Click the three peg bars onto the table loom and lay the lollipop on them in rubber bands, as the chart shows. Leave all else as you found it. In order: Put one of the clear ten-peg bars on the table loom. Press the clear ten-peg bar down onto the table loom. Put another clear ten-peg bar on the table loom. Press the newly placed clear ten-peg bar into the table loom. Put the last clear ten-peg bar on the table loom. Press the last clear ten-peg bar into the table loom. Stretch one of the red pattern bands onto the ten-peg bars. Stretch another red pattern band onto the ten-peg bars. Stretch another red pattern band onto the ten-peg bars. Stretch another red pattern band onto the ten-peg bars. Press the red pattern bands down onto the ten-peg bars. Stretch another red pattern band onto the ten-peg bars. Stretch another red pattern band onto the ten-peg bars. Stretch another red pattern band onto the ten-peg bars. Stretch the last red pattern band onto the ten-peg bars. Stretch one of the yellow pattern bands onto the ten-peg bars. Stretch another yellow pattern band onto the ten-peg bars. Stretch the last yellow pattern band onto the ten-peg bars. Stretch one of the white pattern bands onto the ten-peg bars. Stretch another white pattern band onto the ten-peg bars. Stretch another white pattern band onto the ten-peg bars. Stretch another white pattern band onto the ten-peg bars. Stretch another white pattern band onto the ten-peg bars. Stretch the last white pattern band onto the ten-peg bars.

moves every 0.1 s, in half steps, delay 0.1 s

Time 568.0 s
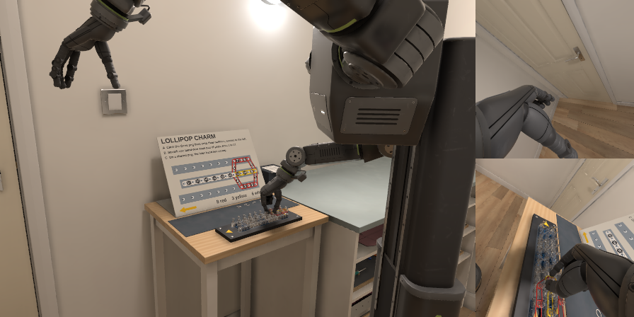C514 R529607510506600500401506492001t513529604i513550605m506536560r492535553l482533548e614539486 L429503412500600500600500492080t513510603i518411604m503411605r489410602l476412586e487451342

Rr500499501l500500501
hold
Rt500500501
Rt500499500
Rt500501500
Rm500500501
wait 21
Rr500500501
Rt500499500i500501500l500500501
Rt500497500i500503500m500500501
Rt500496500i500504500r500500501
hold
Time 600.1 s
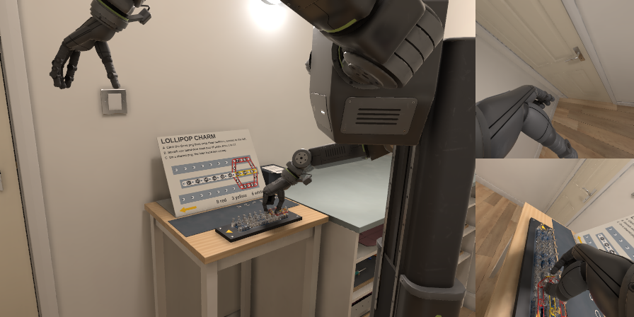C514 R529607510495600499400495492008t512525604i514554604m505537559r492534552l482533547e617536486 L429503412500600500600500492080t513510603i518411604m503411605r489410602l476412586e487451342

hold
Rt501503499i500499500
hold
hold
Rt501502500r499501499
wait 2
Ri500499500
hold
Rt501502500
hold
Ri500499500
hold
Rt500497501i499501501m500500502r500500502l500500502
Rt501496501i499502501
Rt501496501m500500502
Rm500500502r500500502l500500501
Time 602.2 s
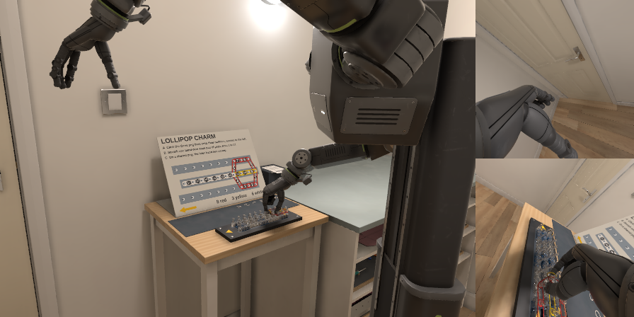C514 R529607510495600499400495492007t512525604i513553605m505536561r491535554l482533549e617536486 L429503412500600500600500492080t513510603i518411604m503411605r489410602l476412586e487451342

Rt502500500i500500501r500499501
Rt501503499i500497499r500499500
Rt501505499i500496499m500500498r500500498l500500498
Rt501505499i501495498
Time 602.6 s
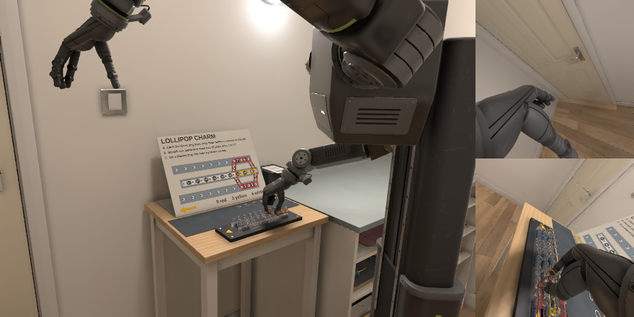C514 R529607510495600499400495492005t512526604i513552605m505536562r491534555l482533550e617536486 L429503412500600500600500492080t513510603i518411604m503411605r489410602l476412586e487451342

Rm500500497r500500497
Rr500500498l500500498
Ri500498500m500500498
Rm500500498r500501499
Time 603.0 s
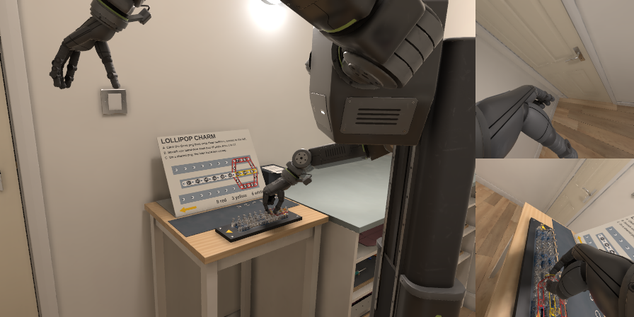C514 R529607510495600499400495492001t512529603i514550604m505536559r491534552l482533547e617536486 L429503412500600500600500492080t513510603i518411604m503411605r489410602l476412586e487451342

hold
Rt500497501i499502501m500500501r500500501l501500501
Ri499503501m500500502r500500502l500500501
Rt501496502
Rm500500502r500500502l500500501
Rm500500502l500500501
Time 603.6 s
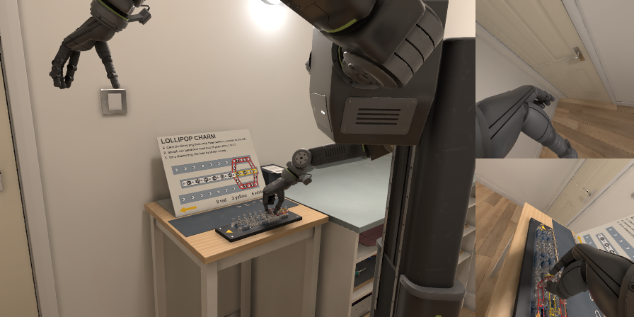C514 R529607510495600499400495492004t512527604i513552606m506536560r492535553l482533548e617536486 L429503412500600500600500492080t513510603i518411604m503411605r489410602l476412586e487451342

hold
R502500498500500498500t501497500m500500502r500500501l500500501
R500498498500500492500
R500496498502500488500t502497500l501500501
R498494498502500484500i500499499r500499501
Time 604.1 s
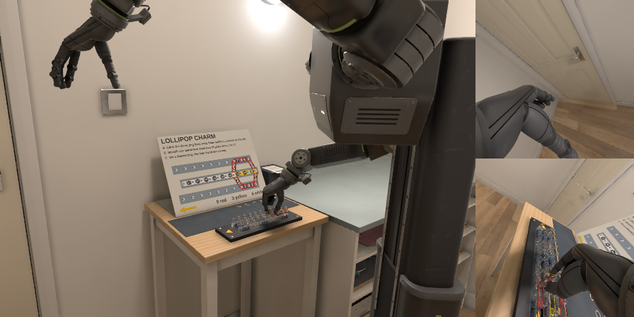C514 R529607510497600499400497492005t512527604i513552606m506536562r492534555l481533549e617536486 L429503412500600500600500492080t513510603i518411604m503411605r489410602l476412586e487451342

R500492498502500484500
R500492498502500486500
R500490500
R500490500500500498500
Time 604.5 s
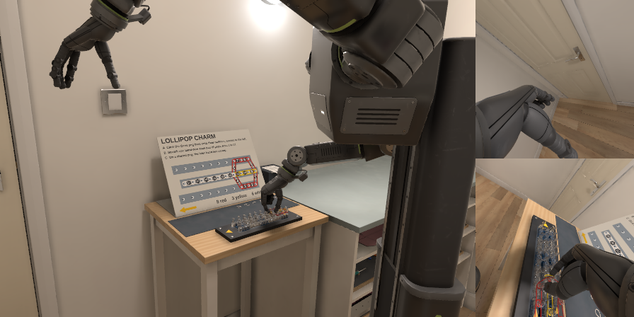C514 R529606510506600500400506492006t512525605i513551605m506536562r492533556l482533550e615538487 L429503412500600500600500492080t513510603i518411604m503411605r489410602l476412586e487451342

R502490500500500502500t502500500
R502490498500500506500
R504490498500500510500
R502492498498500510500t499501500i500501501
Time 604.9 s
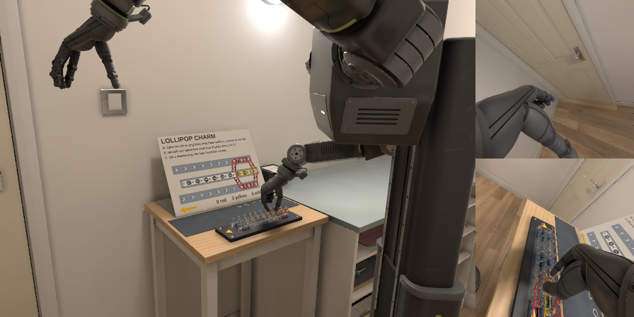C514 R529604510504600500400504492006t514525605i513551605m506536563r492533556l482533550e615538487 L429503412500600500600500492080t513510603i518411604m503411605r489410602l476412586e487451342

R502494500498500508500t499502500
hold
R502498500t499501500
hold
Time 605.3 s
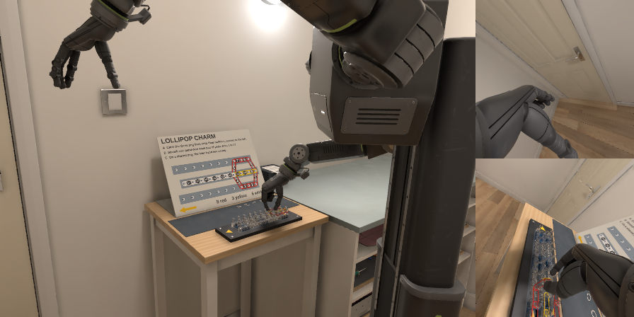C514 R529604510500600499400500492005t513527605i513552606m506536562r492533556l482533550e617537487 L429503412500600500600500492080t513510603i518411604m503411605r489410602l476412586e487451342

hold
Rt500504500i501495500
Rt500505500i501494500
R502498498t500505500i501493500
Rt500505500i500493499
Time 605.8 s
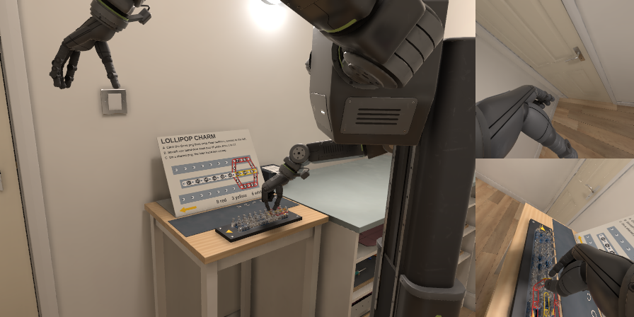C514 R529604510500600499400500492000t513530605i514548606m506536562r492533556l482533550e617536487 L429503412500600500600500492080t513510603i518411604m503411605r489410602l476412586e487451342

Rt500505500
R502498500t500505500
Rt500505498i501495498m500500499r500500499
Rt501508497i502490497m500500498r500500498l500500498
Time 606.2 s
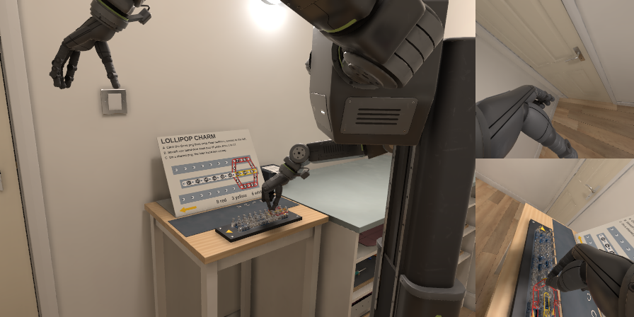C514 R529603509500600499400500492000t513534605i514544606m506536562r492533556l482533550e617536487 L429503412500600500600500492080t513510603i518411604m503411605r489410602l476412586e487451342

R502498498t500505498i501493498m500500497r500500497
Rm500500497l500500498
R502498498r500500498l500500498
Rm500500498r500501498
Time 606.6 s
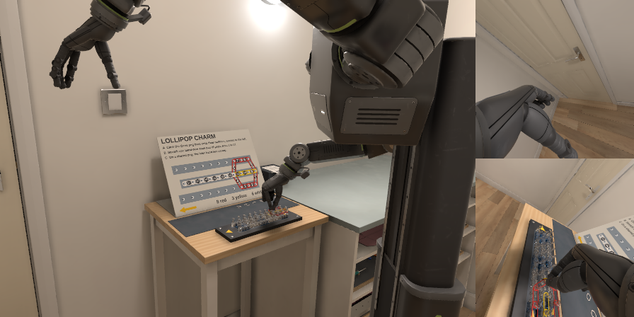C514 R529603509500600499400500492000t512534605i514542605m506536559r492533553l482533547e617536487 L429503412500600500600500492080t513510603i518411604m503411605r489410602l476412586e487451342

hold
Rt501505498i501496498m500501499
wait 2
Rt500504499i500501500m500500501r500500501l500500501
Rt500504499i500501500m500499502r500500502l500500502
Rm500499503
Rt500504499i500501500r500500502l501500502
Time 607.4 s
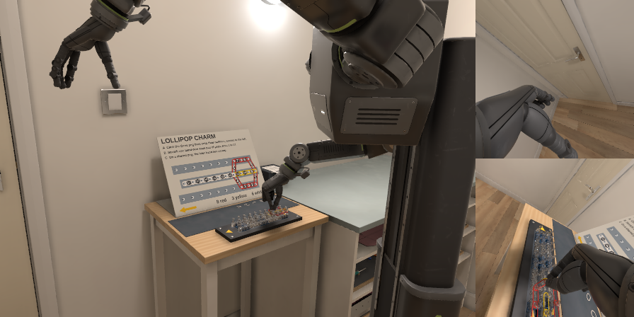C514 R529603509500600499400500492000t512532605i515541605m506536559r492534553l482533548e617536487 L429503412500600500600500492080t513510603i518411604m503411605r489410602l476412586e487451342

R502496500t500503499
R502490500t500498500i499507502
R502484502500496500500t500490500i498516502m500500501r500500501l500500501
R502484502500486500500t500485500i498520501m500500502r500500501
R502488502500476500500t500487499i499516499
